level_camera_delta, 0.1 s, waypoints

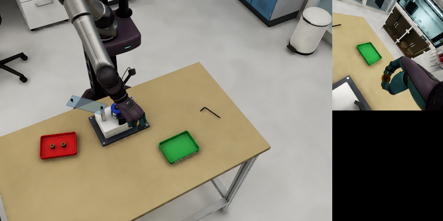R -63 1090 744, 0 100 0, 80 0 -60, 21, tips 16 27 124, 23 63 125, 6 64 126, -10 41 57, -22 42 51. Base. Camera 1255, 4 80 60, 100 -5 0

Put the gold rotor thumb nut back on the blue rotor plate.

R451486563501530501486t501516495i499493498m500490496r500501499l501499501 B500500501
